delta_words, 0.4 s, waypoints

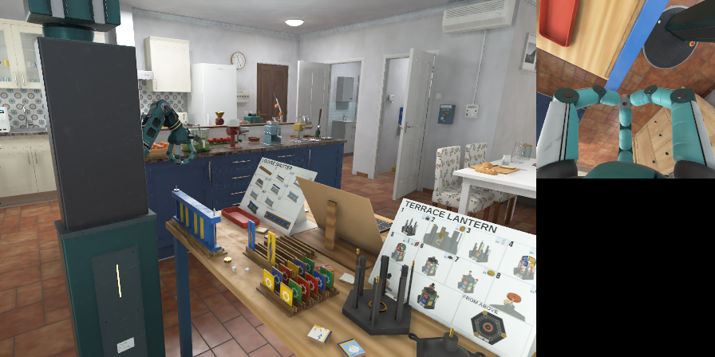R -366 290 1335, -1 100 0, -82 -1 -57, 17, tips 0 -18 136, 14 8 136, -14 8 136. Base. Camera 589, 0 25 97, 100 -2 0

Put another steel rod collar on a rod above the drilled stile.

R left 2 away 2 tipaway 0 close 14t500502498i497496498m502496498 B487500504
